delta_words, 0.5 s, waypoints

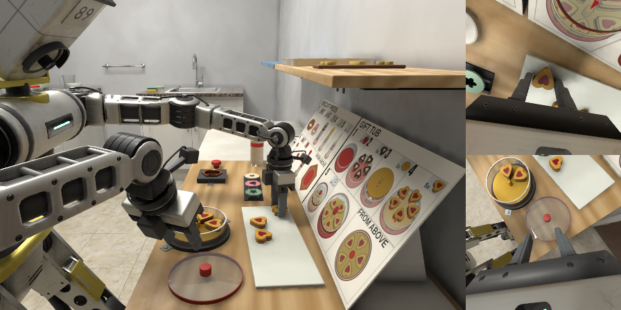R -90 304 493, 20 86 46, 92 0 -39, 45. L 124 401 805, 0 100 0, 20 0 -98, 46. Base. Camera 424, 0 29 96, 100 0 0

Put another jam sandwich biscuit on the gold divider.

L near 1 tipaway 0 close 8 B500500500
